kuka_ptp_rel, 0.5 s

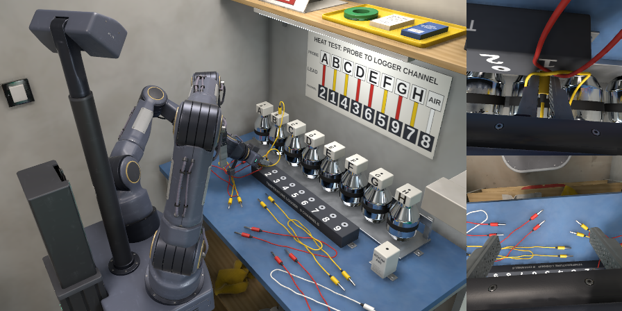R joints -49 20 5 94 -14 82 57, 306 32 346, 0 0 -100, 0 100 0, 110. L joints 38 61 43 98 -143 37 93, 652 236 72, 78 -1 -62, 1 100 1, 12. Torso joints 512. Base. Camera -215 -931 1030, 44 72 -54, 83 -55 -5

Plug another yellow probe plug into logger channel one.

R: PTP_REL {A1 -0.15, A2 -0.17, A3 0.06, A4 0.12, A5 0.00, A6 0.05, A7 0.18}
L: PTP_REL {A1 1.96, A2 -6.44, A3 1.82, A4 7.81, A5 -0.13, A6 1.87, A7 3.17}
L: GRIP(24.5)
